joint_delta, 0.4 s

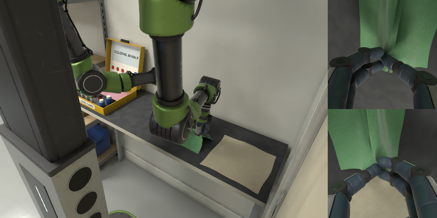R joints -8 2 89 3 -112 8, 472 -168 76, 31 0 -95, 95 0 31, 0, tips 0 -11 143, 12 2 144, -12 0 145. L joints -27 8 80 10 -108 29, 472 23 75, 32 0 -95, -95 0 -32, 0, tips 0 8 143, 12 -6 144, -12 -4 145. Torso joints 779. Base. Camera -290 -486 718, 68 49 -54, 59 -81 2

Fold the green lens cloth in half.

R494452615492505505500t500510496i500494497m500491496 L480454619471491521500t500492496i500507497m500509496 B500500500
